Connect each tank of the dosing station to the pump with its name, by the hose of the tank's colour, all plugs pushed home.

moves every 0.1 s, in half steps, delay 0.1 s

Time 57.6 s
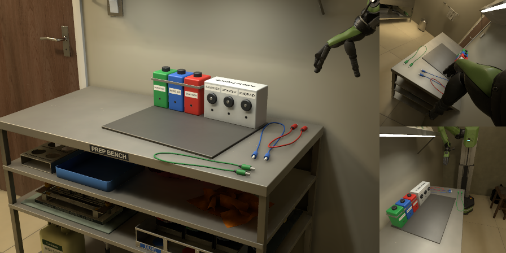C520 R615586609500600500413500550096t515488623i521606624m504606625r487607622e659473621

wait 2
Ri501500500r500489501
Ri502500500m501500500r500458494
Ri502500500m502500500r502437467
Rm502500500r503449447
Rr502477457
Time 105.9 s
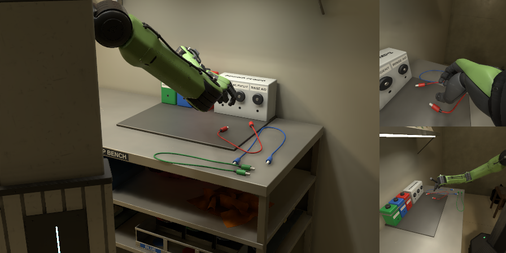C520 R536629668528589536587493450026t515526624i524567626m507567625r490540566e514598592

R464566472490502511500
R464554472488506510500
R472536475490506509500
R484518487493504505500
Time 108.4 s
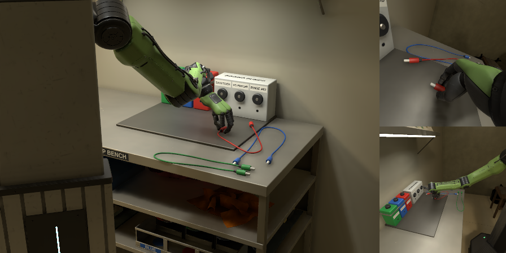C520 R535654671509599513573502431017t515530625i524563626m507563625r490540566e498600610

Rt499500500i500498500
Rt500507498i499496499m500499500
Rt502519493i498491496m499494497r500500497
Rt503530487i497486494m499489494
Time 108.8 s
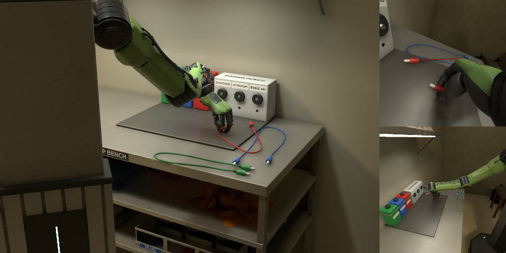C520 R535654671509599513573502431014t515531625i524559626m507560625r490540566e498600610

Rt504531487i497485494m499487494r500500497
Ri497484494r500500497
hold
Rr500500497
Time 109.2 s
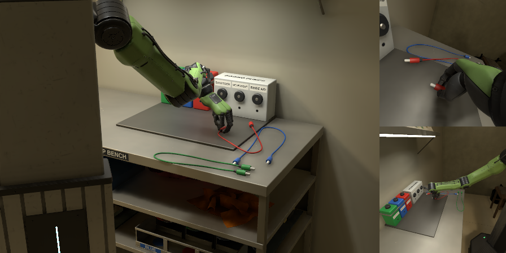C520 R535655671509599513573502431011t515534624i523559626m506560624r490540562e498600610

Rr500501497
hold
R500498502r500501497
R500474502500500498500
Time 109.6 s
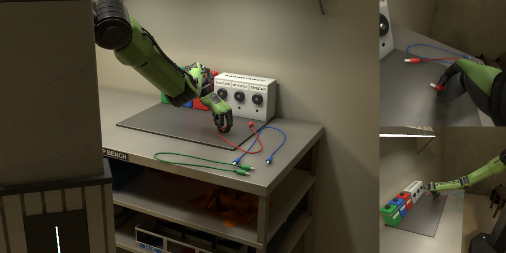C520 R535655671509599513573502431011t515534624i523559626m506560624r490541559e498600610

R498450502501500494500
R495450505512496490500i498483493r500501499
R490468511523490485500
R484488512529486486500
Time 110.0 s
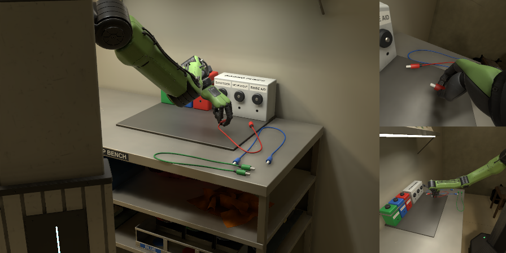C520 R535647672513598516573502432011t515534624i523559626m506560625r490542556e500600608

R478498513530484489500
R474504510528486492500t503526489i497486494m499488494r500501499
R477504506521490495500t503520492i498488496m499490496
R485502504512494498500
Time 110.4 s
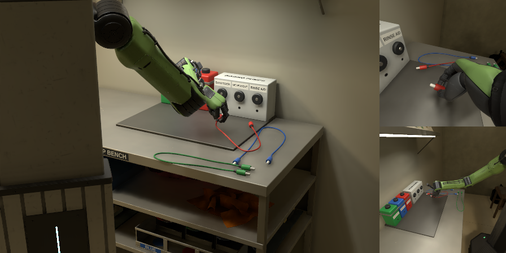C520 R532645675518592535580507440010t515534624i524559626m506560625r490543556e503604598

hold
hold
hold
B505500505
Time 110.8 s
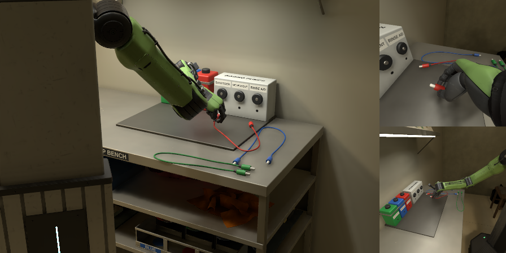C520 R529646676518588543582511444010t515534624i525559626m506560625r490543555e504605596

B517500518
R497500504 B532501534
R494504509498500500500 B541502545
B541502544
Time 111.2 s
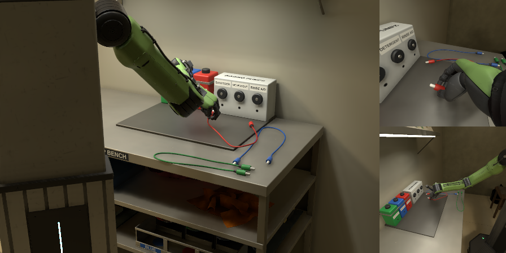C520 R521645686515588545585511448010t515534624i525559626m506560625r490543555e499605606

B529501530
B514500510
R508494487t504521492i497488495 B513500493
R506496491m500491496 B525500483
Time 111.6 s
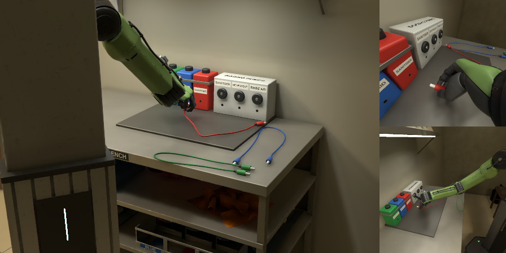C520 R501646709512589544589510456010t515534624i525559626m506560625r490543555e488605626

B538499478
B542499477
B534500482
B518500491
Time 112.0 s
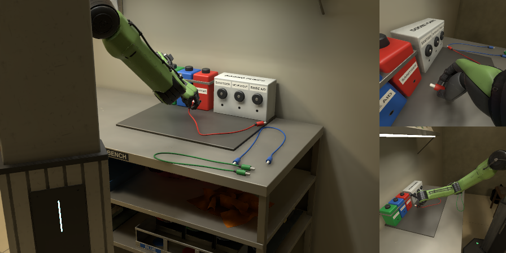C520 R506646716514589544586510451011t515534624i524559626m506560625r490543555e488605634

hold
R501494492
hold
hold
